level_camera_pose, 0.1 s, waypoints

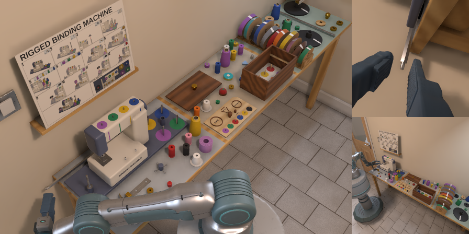R -489 1345 788, -12 0 99, 0 100 0, 26. Base. Camera 1341, 0 74 68, 100 0 0
R378836447488500599500600500026 B500500500

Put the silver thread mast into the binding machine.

R378836447489501599500600499026 B500501500
